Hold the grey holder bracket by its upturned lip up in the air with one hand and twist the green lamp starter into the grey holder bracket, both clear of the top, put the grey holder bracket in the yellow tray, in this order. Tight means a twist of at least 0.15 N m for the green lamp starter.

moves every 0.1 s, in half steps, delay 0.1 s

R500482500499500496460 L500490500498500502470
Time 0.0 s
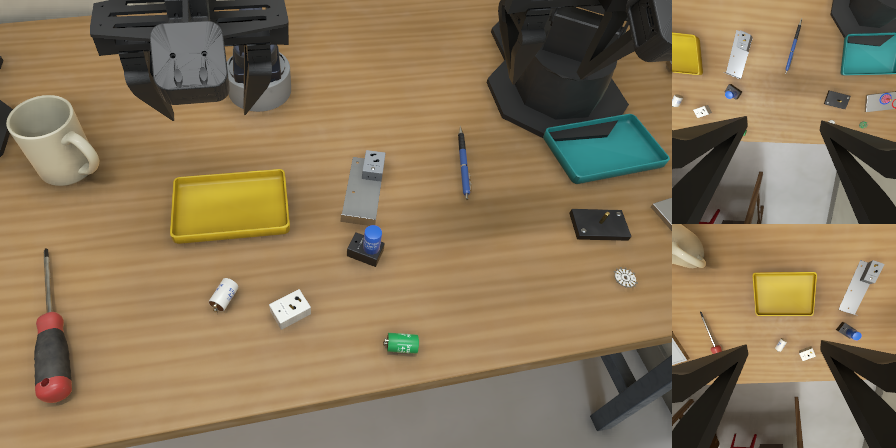C554 R471594350498600501599502512066 L550585352500600501599499512066

R514490503497490493460 L494502491497492504500
R537504508496474489462 L482522476499478506500
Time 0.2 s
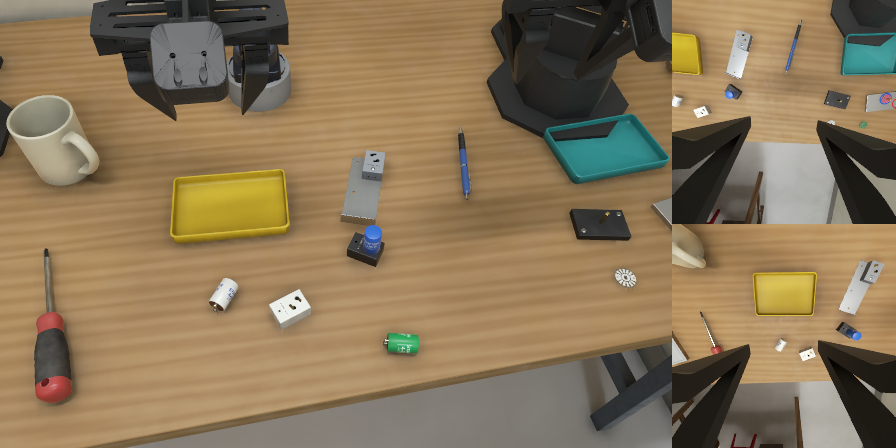C554 R471594350498600501599502512057 L550585352500600501599499512055

R559518512493460484500 L473540462500464508500
R570528516491454484500 L467552452502456511500
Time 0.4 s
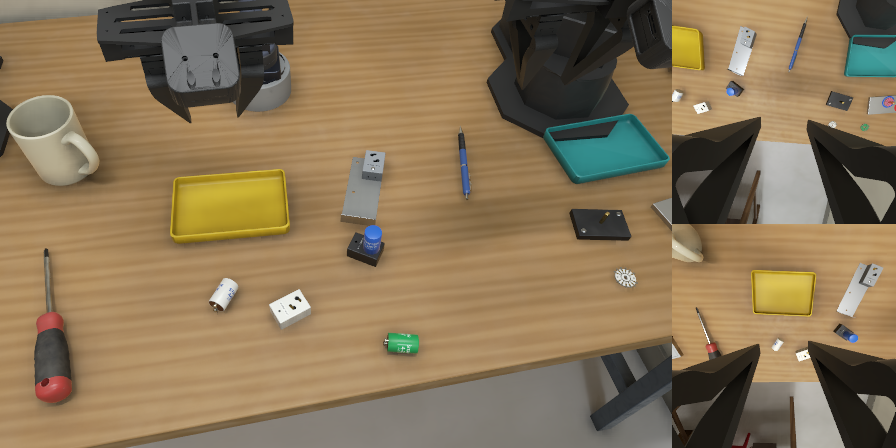C554 R474596350500600500598500520039 L548587350499600501598501518037

R572528517491454484500 L464552448500454510500
R570528516491454486500 L462546443498454512500
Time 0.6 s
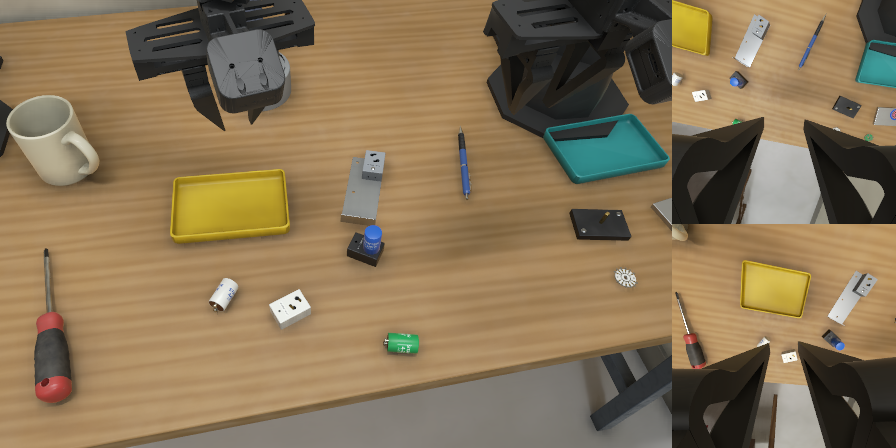C554 R479599352503600499594497533024 L546591347496600501595503531036

R568528516489454485500 L461544443498454512500
R568530516489454485500 L461544441499454514500
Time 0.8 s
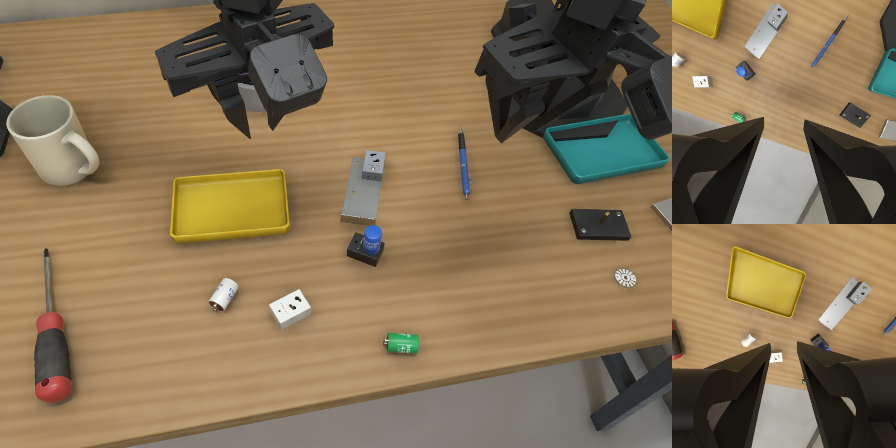C554 R484603353506600497589496545024 L543596343494600501590505543036

R570530518489452485500 L461544441499454514500
R569530520489452485500 L462546443500454512500
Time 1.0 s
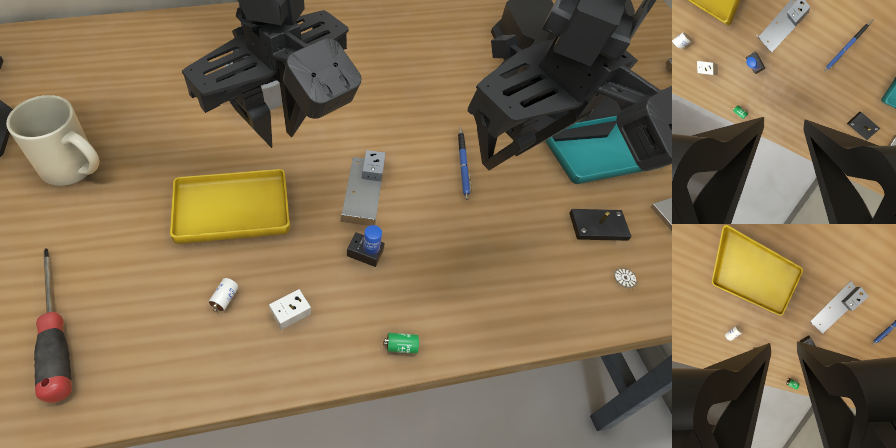C554 R488606354508600496584495554024 L541599340492600501585506552036

R568530518487452485500 L462548445502454513500
R568532518486454487500 L462546445502454513500
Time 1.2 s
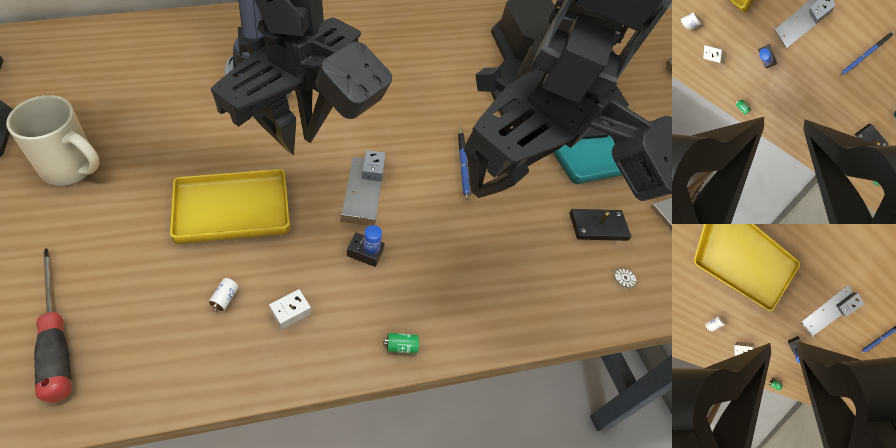C554 R494611356512599495574495568024 L537605335489599501575508565036

R566532515486454487500 L462546445502454513500
R563534513484454487500 L464546446502452513500
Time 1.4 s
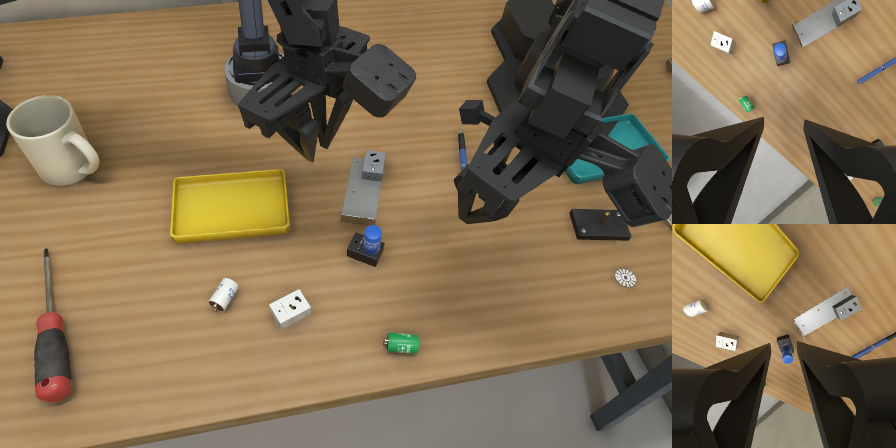C554 R499615357515599493564496577024 L535610331486599501566508575036

R559534512485454485500 L464548448503454513500
R559536512483454484500 L463550450503454513500
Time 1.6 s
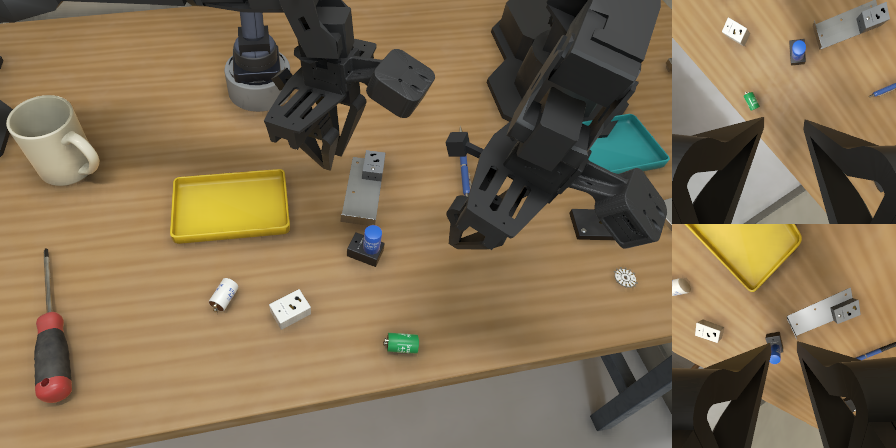C554 R503619358518598492553497585024 L532615328484599501555509583036

R553542513484456487500 L465550452506454511500
R546552513484456491500 L467550452506454511500
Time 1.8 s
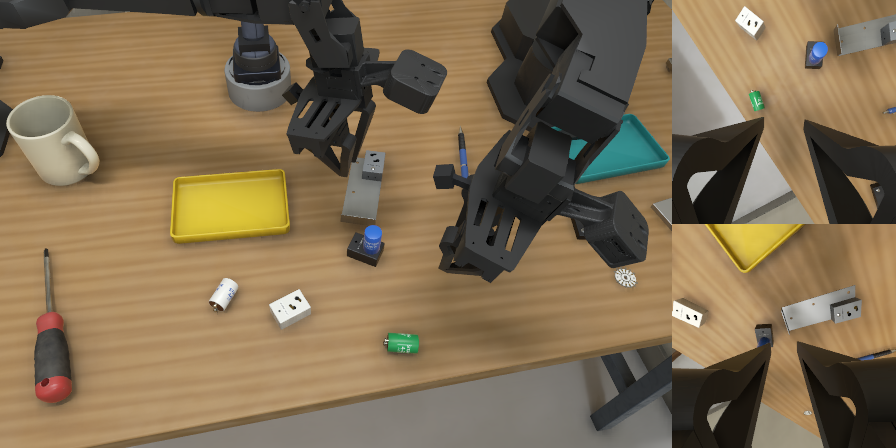C554 R508623359523597491541499591024 L530620324481598501544508590036

R536542511485460493500 L469550453506454511500
R525522507485466493500 L473552454505456513500
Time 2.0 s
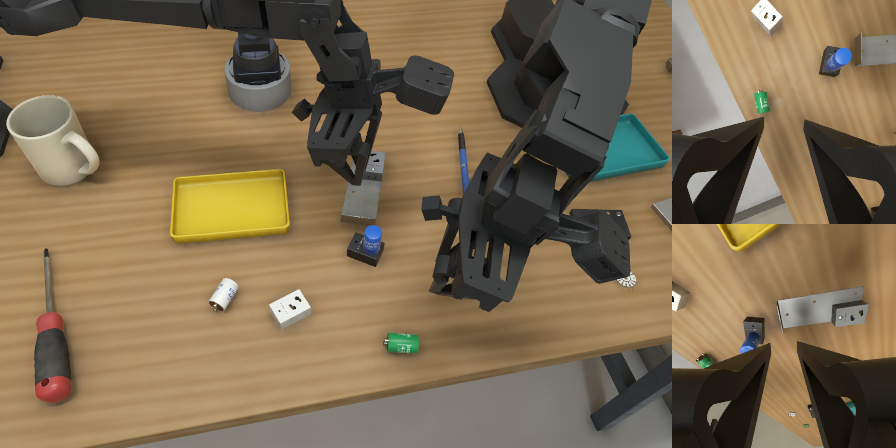C554 R510626360525596490533502595024 L528624322480598501534506594036

R516502503489476492500 L479552463506460511500
L488550477506466509500
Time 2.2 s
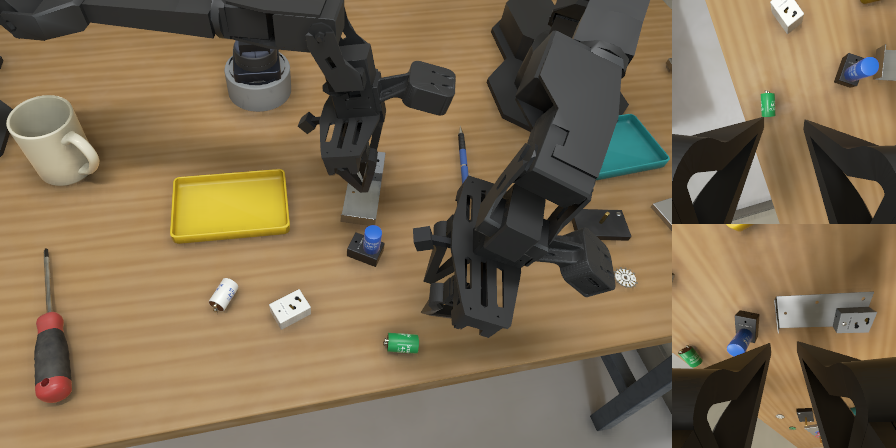C554 R513631361527596489520506598024 L525631319476597501519504598036

L493536486505476505500
L497520495
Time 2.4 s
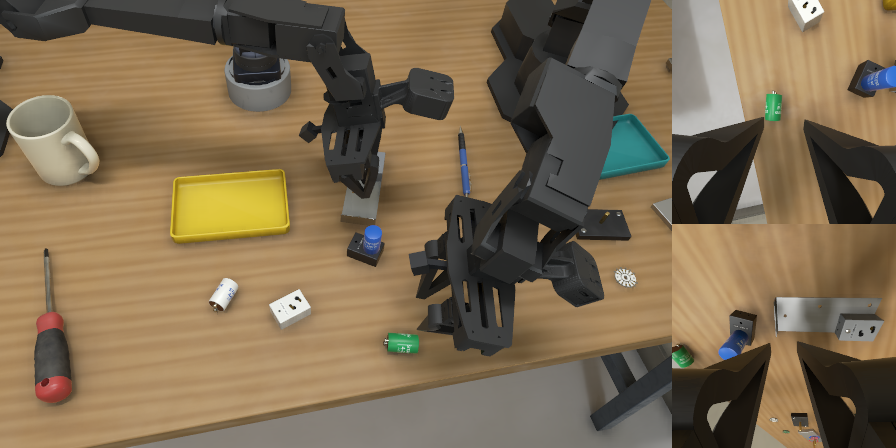C554 R513634361528595489517507598024 L524635317474597501510502599036

hold
hold
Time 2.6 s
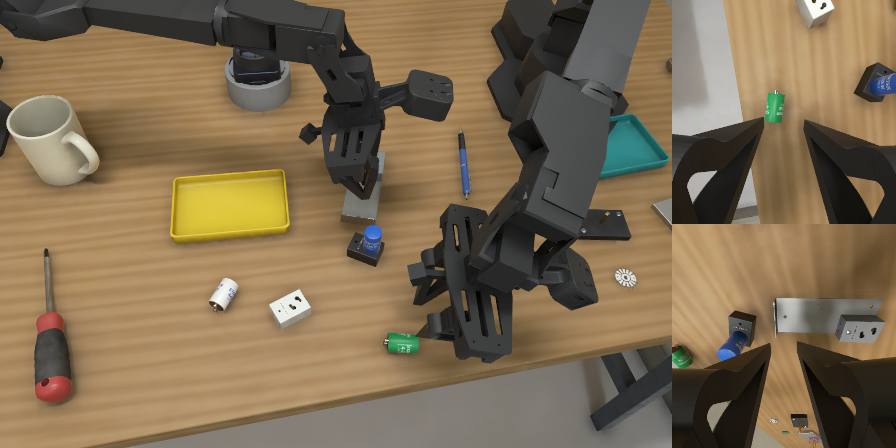C554 R513634361528595489517507598024 L524637317474597501507501600036

R505466497 L497496495
R502494488499502494500 L491508486494504501500
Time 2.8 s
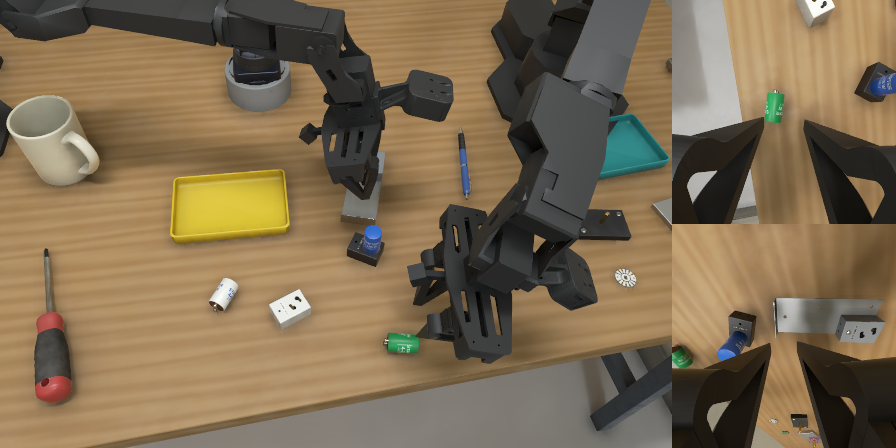C554 R513634361528595489517507598024 L524637317474597501507500600036

R502524480503506495500 L484522476490510500500
R503536476504508493500 L484532478488514500500
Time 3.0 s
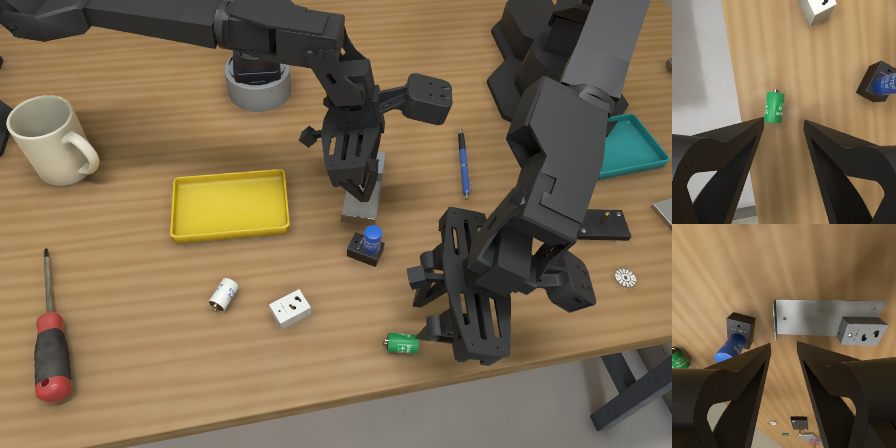C554 R513636361527595489517507598024 L524639317475597502508500600036

R503540476503510495500 L487536485490512498500
R501538484 L492530490494508499500
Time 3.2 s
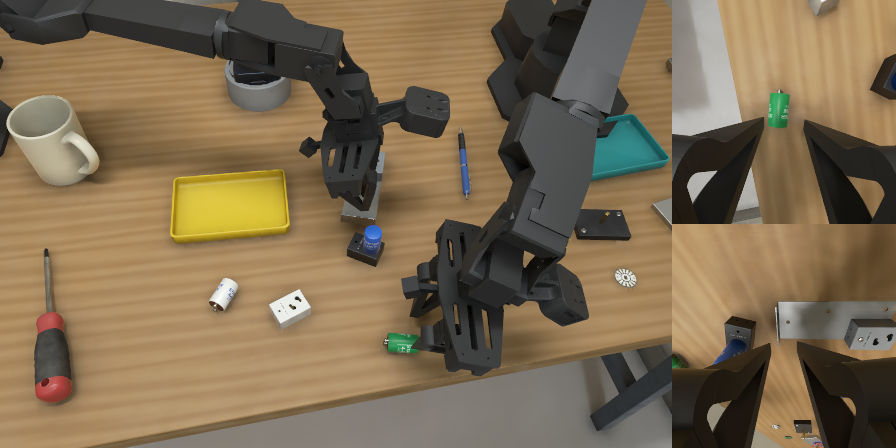C554 R513639359529595489519505598024 L523643316475597500512503599036

R504526493 L497524493
R504512499501500496500
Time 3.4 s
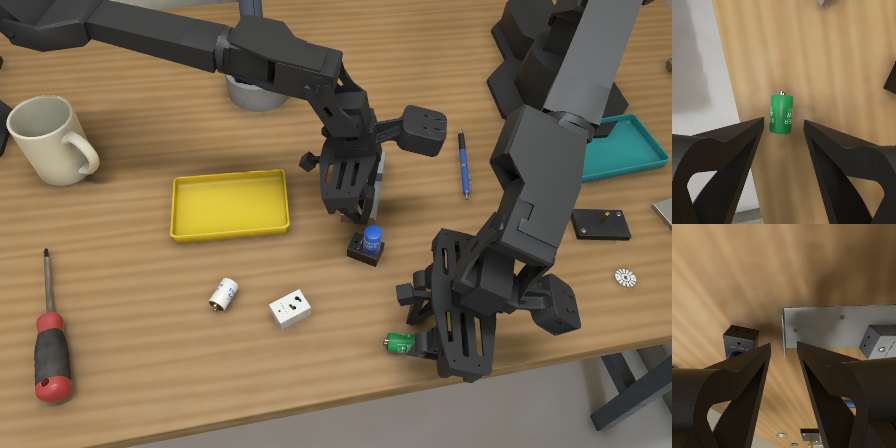C554 R513644357528595489521505598024 L523646315476597500514504599036

L499504496
hold
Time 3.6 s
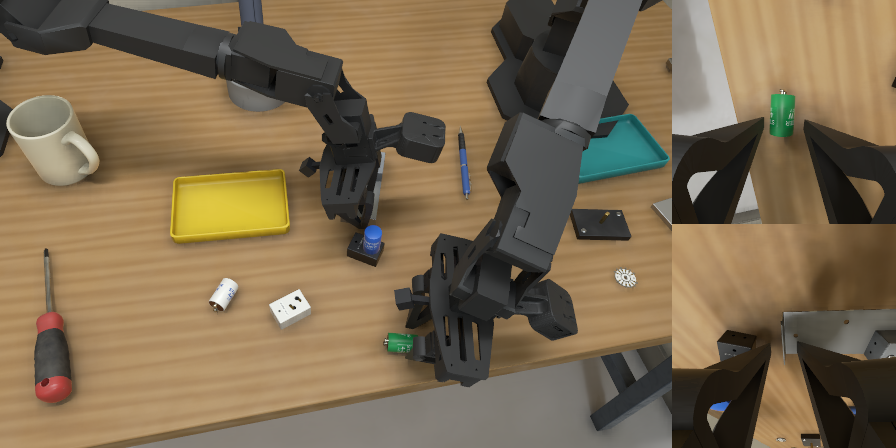C554 R513645358529595489521505598024 L523647315476597500514504599036

R502488498501500496476 L498496498498500502464
hold
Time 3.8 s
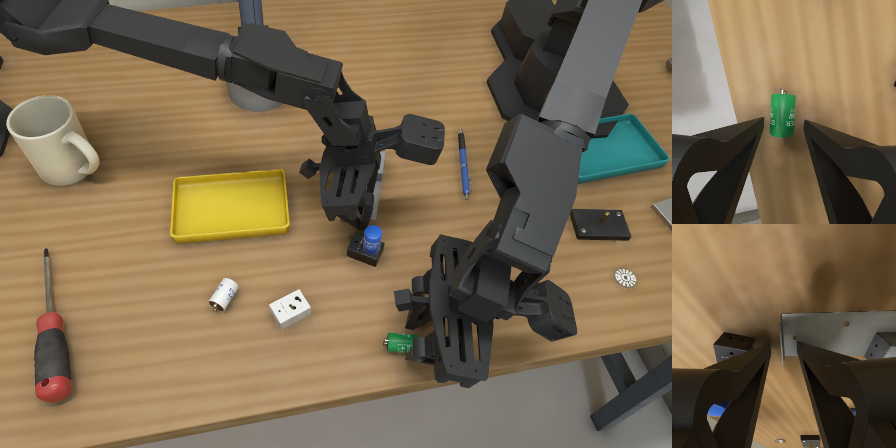C554 R513646358529595489521504598024 L523648315476597500514504599036

hold
R503482495498500498500
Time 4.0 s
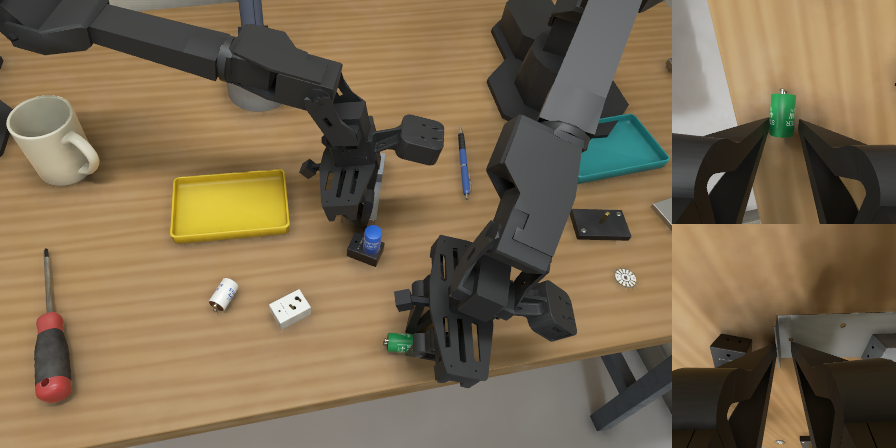C554 R513646358529595490521504598009 L523648315476597500514504599022

hold
R503482496
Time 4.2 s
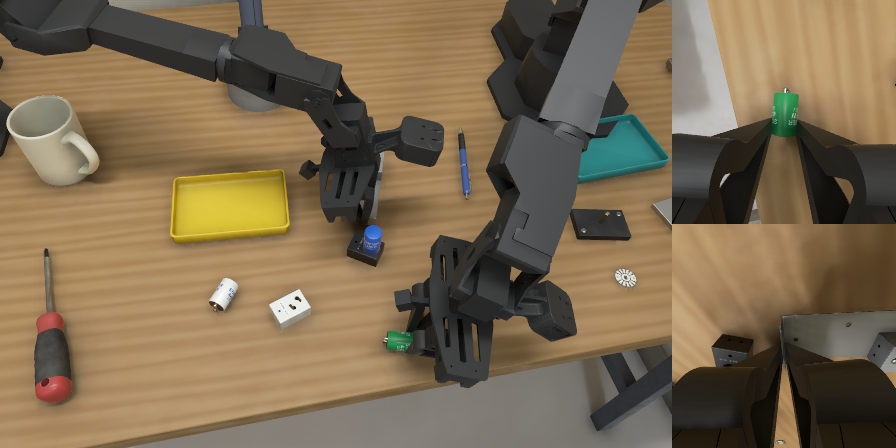C554 R513646358529595490521504598001 L523648315476597500514504599020

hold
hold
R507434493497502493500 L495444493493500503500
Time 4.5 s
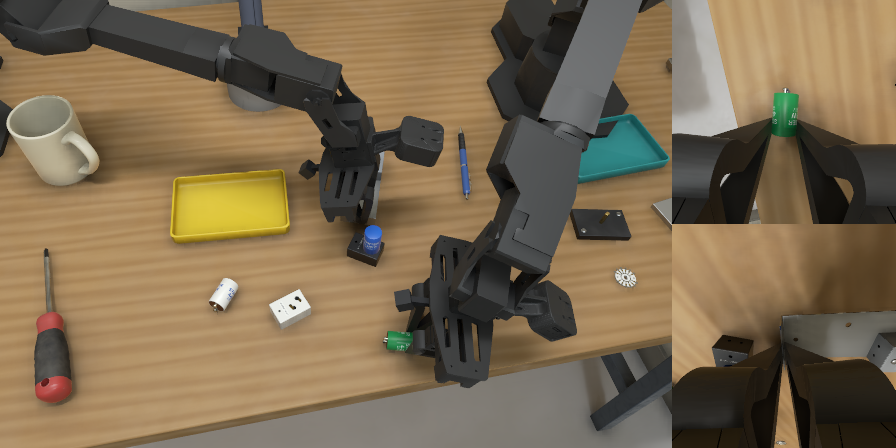C554 R513646358528595490522504598001 L523648315476597500514504599020

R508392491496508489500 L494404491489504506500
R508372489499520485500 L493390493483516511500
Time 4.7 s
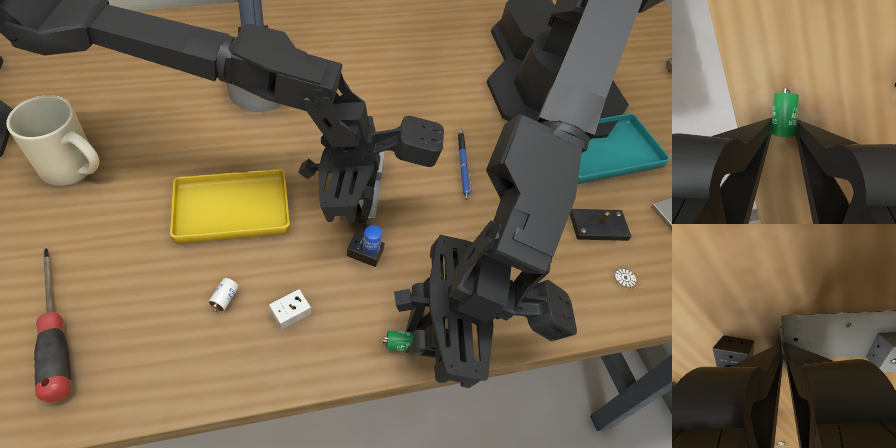C554 R512646358528596490522504597000 L523648315477597500514503599020

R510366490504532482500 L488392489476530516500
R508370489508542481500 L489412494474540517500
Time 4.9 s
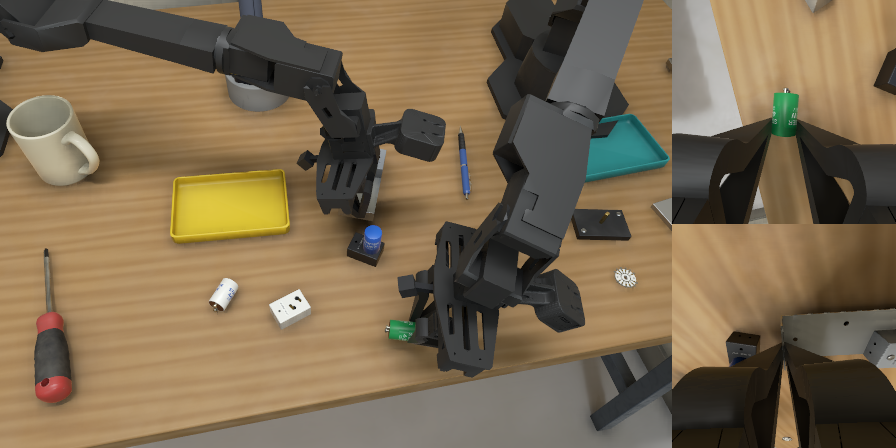C554 R512641357527596489528503596000 L523641315475597499519506598020

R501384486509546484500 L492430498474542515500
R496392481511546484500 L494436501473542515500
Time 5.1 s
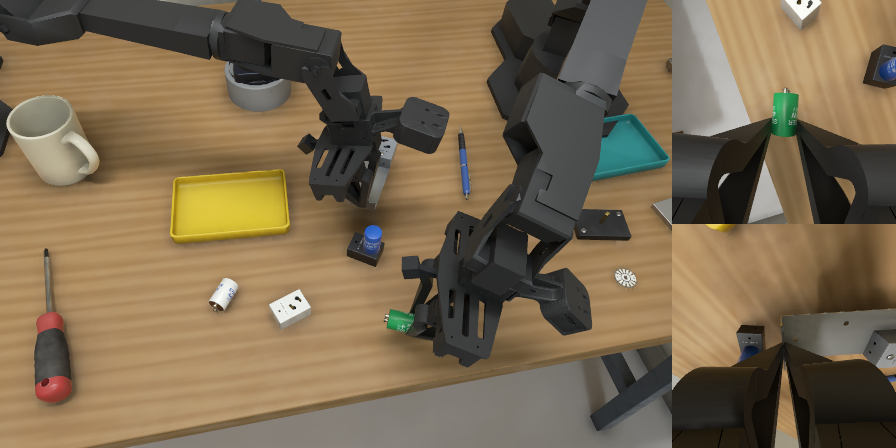C554 R512636357527596489539500592000 L522637315471596497531512594021

R492394478511548484500 L492434500471542514500
R488398477511548484500 L492434500471542514500
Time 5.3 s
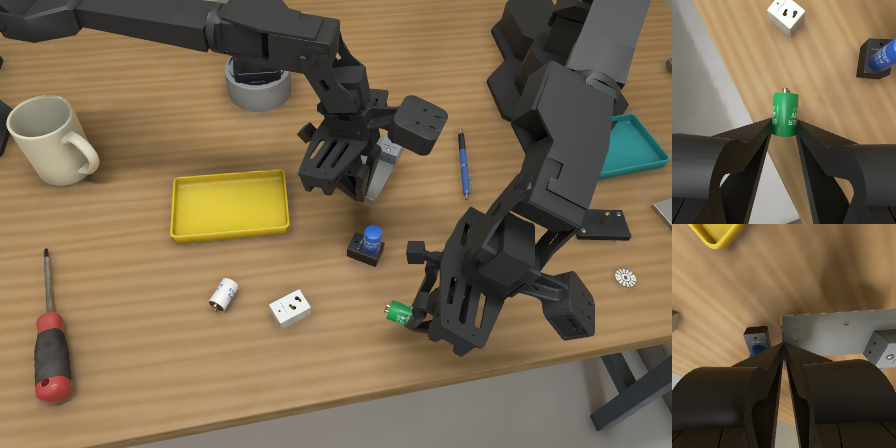C554 R511633356526596488551497586000 L522635316468595495542519589020

R486406481511548486500 L491434502471540514500
R481410482511546486500 L491434502469540514500
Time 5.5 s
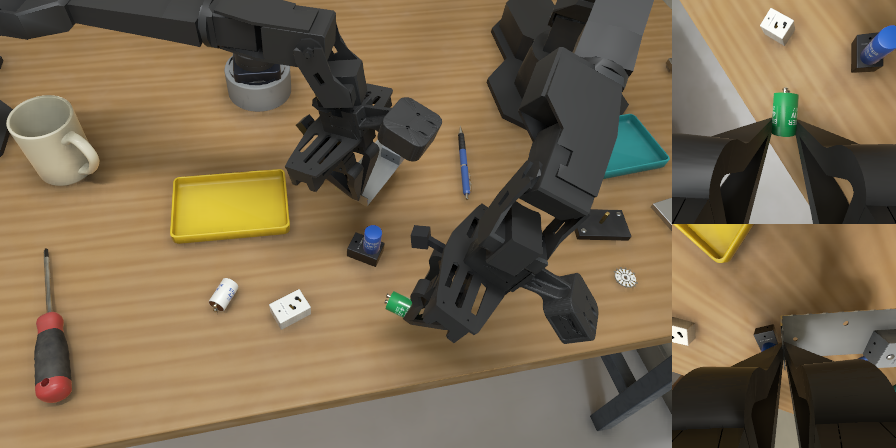C554 R509630355525596488563493578000 L521632316464593494552525581020

R477416483511546488500 L491434504469540514500
R473420482511546488500 L491434504467540512500
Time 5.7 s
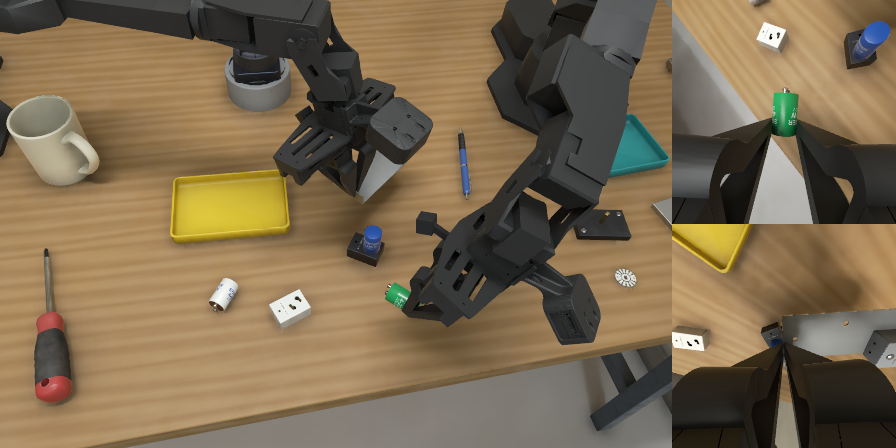C554 R508627353525596488572490568000 L521629317461592492561532572020

R473422480513548486500 L491436504467540512500
R474426478511548486500 L491436504465538511500
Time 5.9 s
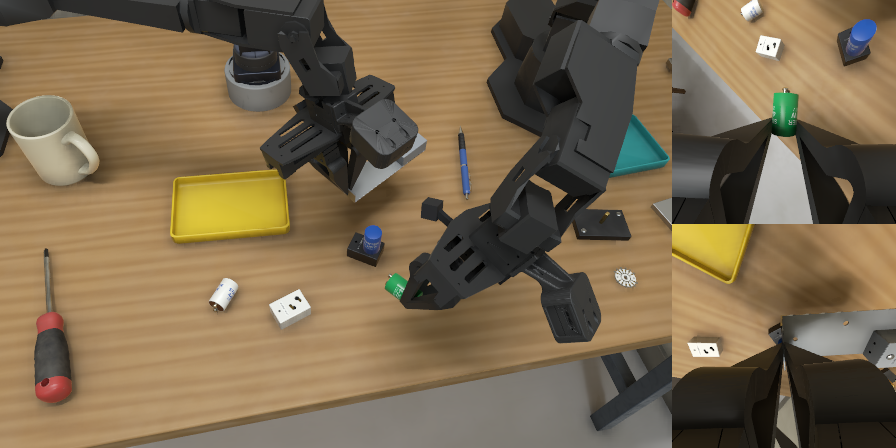C554 R505625352524596488581487558000 L520627318458590490568539562020

R472428476511548486500 L493436507465538511500
R471432474509548486500 L493434507465538511500
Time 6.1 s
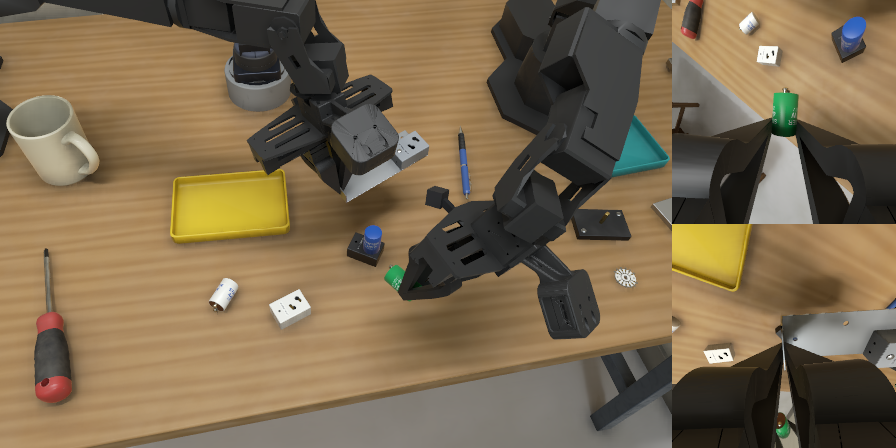C554 R503623351524596489588484545000 L519624318455588488574545550020

R471434474509546486500 L493436507465538511500
R469438471509546486500 L491436504463538511500
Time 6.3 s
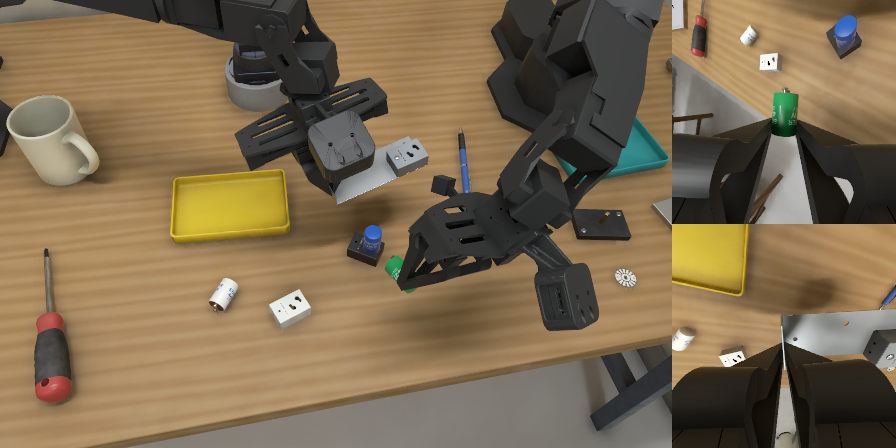C554 R501622349523597488593482532000 L519621319451586487578550537020

R467442471509546486500 L491438504464536509500
R465446470509548487500 L491438506462536509500
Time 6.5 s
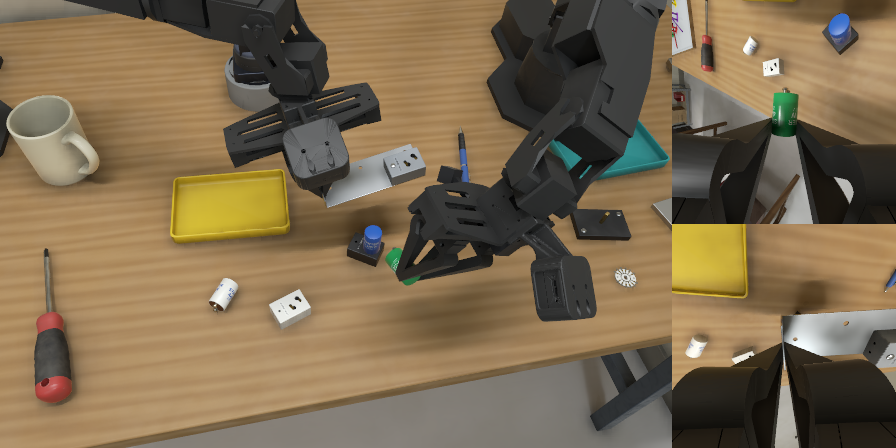C554 R498621347523597488596480520000 L518619320448584485581554523020

R467448471509548487500 L490438508462536509500
R467452471509548487500 L490438510462536509500
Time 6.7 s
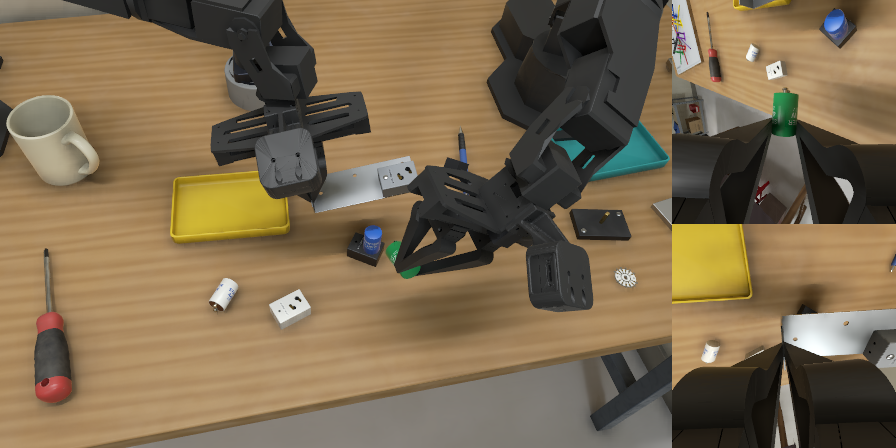C554 R495620345522597488598478505000 L517616320445582484582556509020

R467454471507546487500 L490438510462534509500
R467456471507544487500 L487438512460534508500
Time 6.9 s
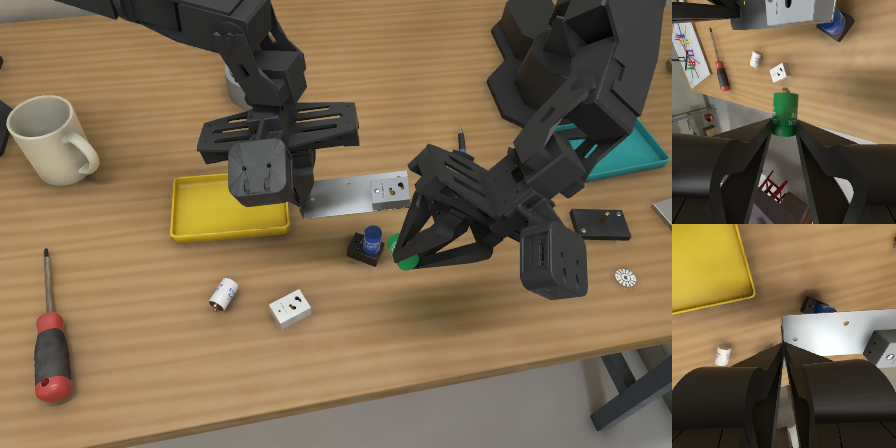C554 R493620343521597488597478491000 L516614321443580482582557495020

R471456474505540487500 L485440513460534508500
R479456482502528488500 L485440515458534508500
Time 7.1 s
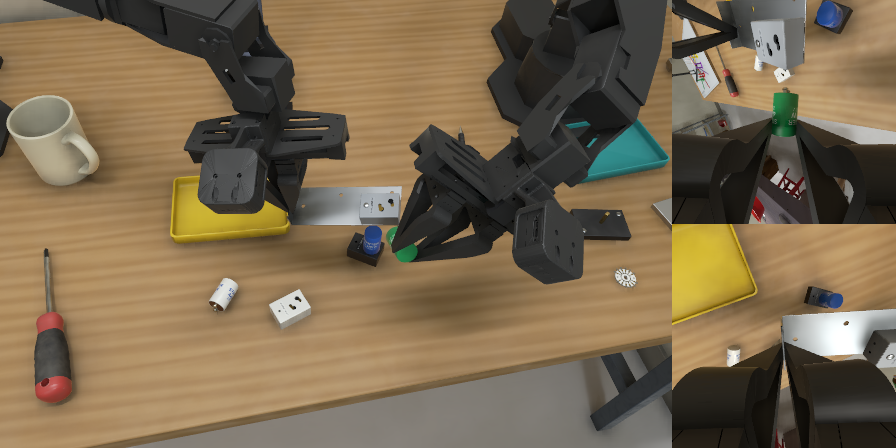C554 R490620341521597488595477479000 L516611322440577480580557481020

L484442517458534508500
L485442515458534506500
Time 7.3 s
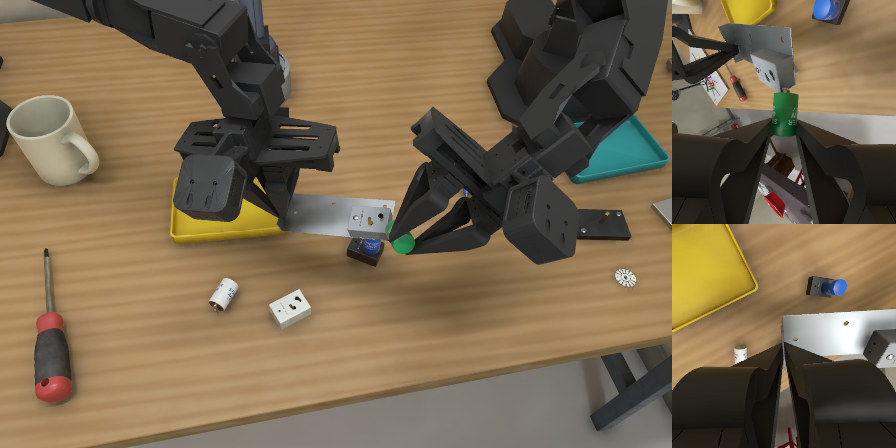C554 R488620339520597488593477471000 L515609323437575479577555467020

L485442515458532506500
R502454498 L485442515456530505500
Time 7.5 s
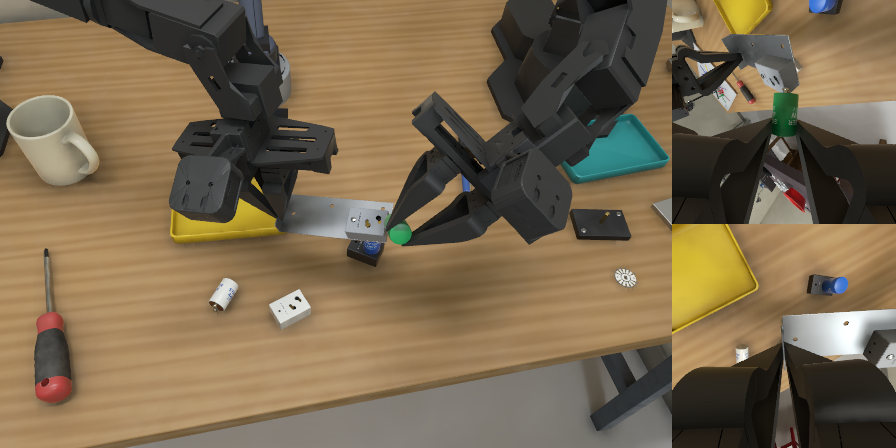C554 R488620339520597488593477470000 L514607324434572478572551453020

L484440517456530505500
L484442517456530505500
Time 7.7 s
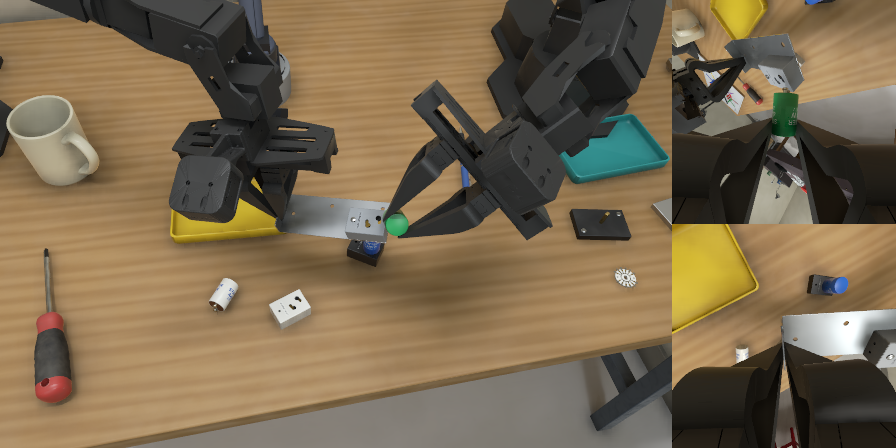C554 R488620339520597488593477470000 L513604325432569476567546442020

L484444517456530505500
L484444517454528505500
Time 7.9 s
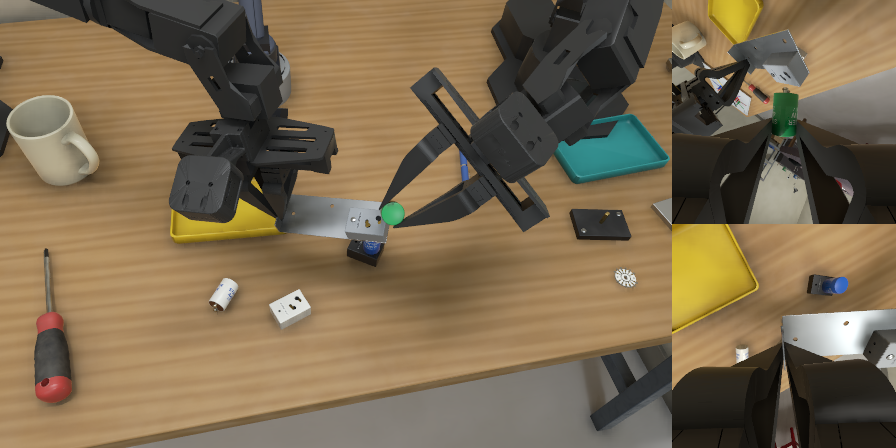C554 R488620339520597488593477470000 L511602326430567475561539431020

L482444517454528505500
L482446519454526505500
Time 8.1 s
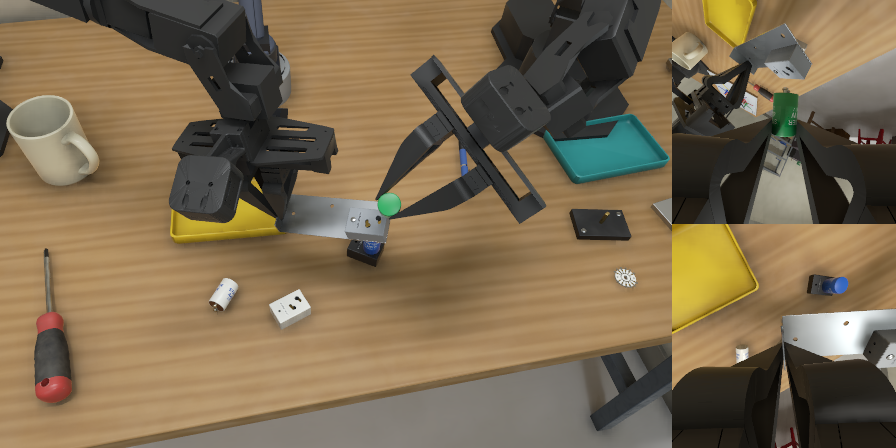C554 R488620339520597488593477470000 L510600327427563473555530422020

L482452521454526503500
L480460520454524503500
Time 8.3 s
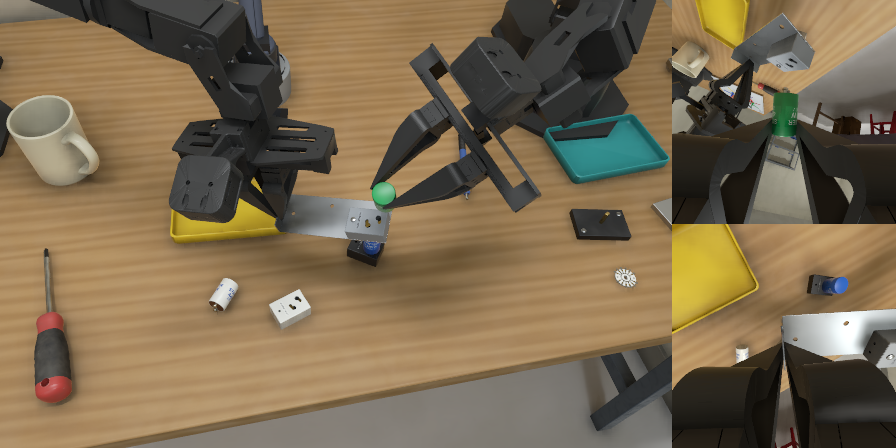C554 R488620339520597488593477470000 L509598328425560472548520414020

L478470520454522503500
L478490516467516503500
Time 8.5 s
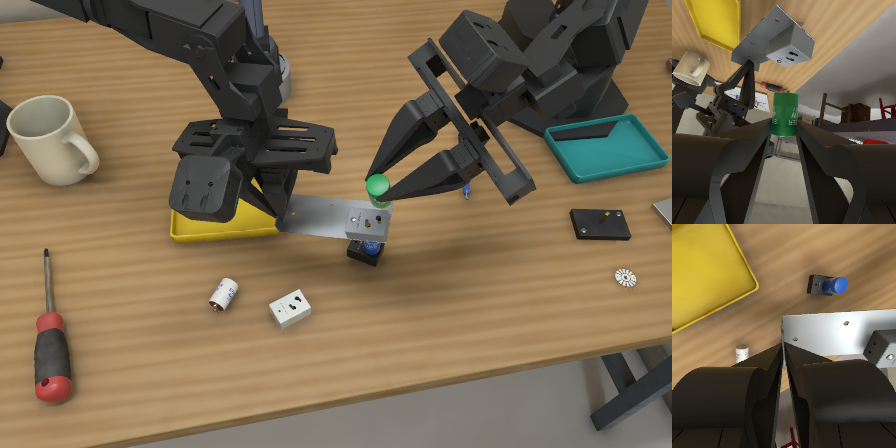C554 R488620339520597488593477470000 L507597330423557471541509409020

L483508511479510502500
L489508506
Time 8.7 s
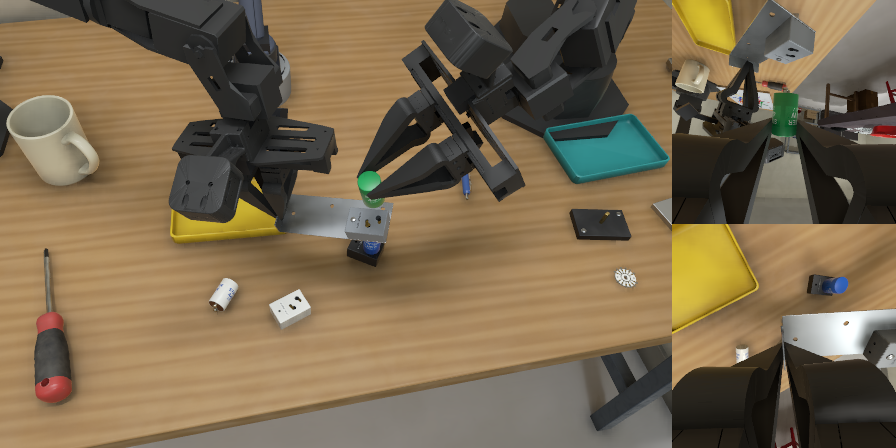C554 R488620339520597488593477470000 L505597331422555470536500407020

hold
hold
